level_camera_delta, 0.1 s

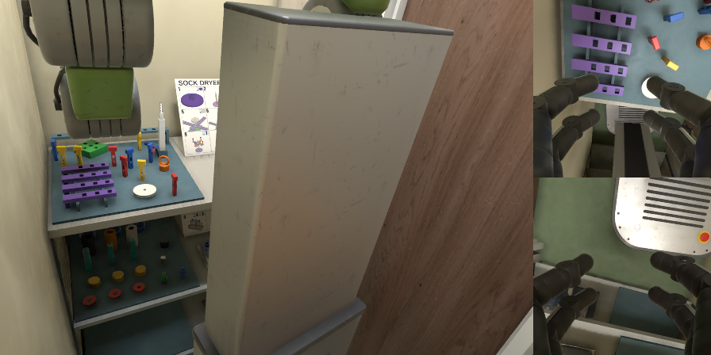R 49 804 749, 12 98 -17, -70 -3 -71, 50, tips 18 -33 147, 18 33 147, -18 33 147, -18 -33 147. L -433 359 929, 0 100 0, 81 0 58, 42, tips 18 29 146, 18 -29 147, -18 -29 147, -18 29 147. Base. Camera 1469, 6 49 87, 99 -13 0

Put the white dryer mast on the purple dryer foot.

R499499499500500500501i500500500m500500500r500499500 L499500498500500500501t500500500i500500500m500500500r500500500 B504493497
